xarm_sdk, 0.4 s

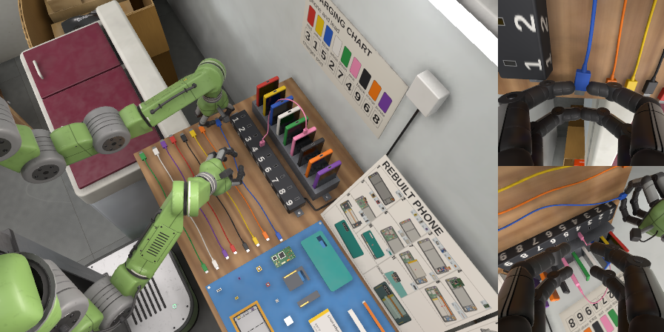R 539 4 166, 64 39 -67, 1 86 51, 24, tips 19 -20 147, 18 20 147, -18 20 147, -18 -20 147. L 591 235 45, 0 10 -99, -100 -3 0, 12, tips 18 13 130, 18 -15 130, -18 -6 130, -18 6 130. Base. Camera 366 -433 1172, 19 37 -91, 87 -49 -2
right.set_servo_cartesian([538.7, 4.3, 166.5, 142.7, 32.9, 156.7])
right.set_gripper_position(162)
right.move_thumb(18.7, -20.3, 146.7)
right.move_index(18.4, 19.7, 146.6)
right.move_middle(-18.4, 19.9, 146.7)
right.move_ring(-18.4, -19.7, 146.6)
left.set_servo_cartesian([590.5, 234.7, 44.9, -179.7, 5.7, -88.3])
left.set_gripper_position(80)
left.move_thumb(18.3, 13.2, 130.4)
left.move_index(18.4, -14.7, 130.3)
left.move_middle(-18.4, -5.9, 129.9)
left.move_ring(-18.4, 6.0, 129.8)
base.move(0.0, 0.0, 0.0)

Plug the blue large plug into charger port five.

right.set_servo_cartesian([530.8, 5.8, 169.4, 136.7, 31.2, 153.9])
right.move_index(18.4, 19.8, 146.5)
right.move_middle(-18.4, 19.9, 147.1)
right.move_ring(-18.4, -19.7, 146.5)
left.set_servo_cartesian([575.7, 149.7, 68.1, -180.2, -17.4, -89.3])
left.set_gripper_position(0)
left.move_thumb(18.3, 6.0, 126.2)
left.move_index(18.4, -3.0, 124.2)
left.move_middle(-18.4, 3.7, 124.3)
left.move_ring(-18.4, -3.6, 124.3)
base.move(-0.1, 0.0, 0.0)
